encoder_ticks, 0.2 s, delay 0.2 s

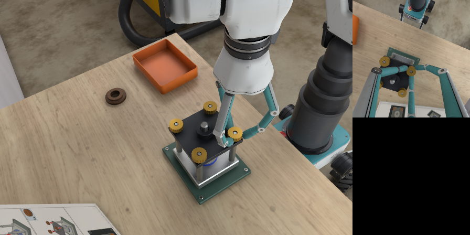R joints 121 5 -104 76 -63 85 165, 524 134 127, 0 0 -100, 14 99 0, 23, tips 0 -18 199, 16 9 200, -15 10 199. Torso joints 256. Camera 750 373 594, -26 -56 -79, -86 51 -8
3429,2107,859,2911,1326,3015,3921,23,0,-18,199,16,9,200,-15,10,199,256

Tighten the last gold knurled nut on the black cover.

3393,2112,912,2909,1275,3050,3416,30,0,-22,199,19,11,200,-18,11,199,257
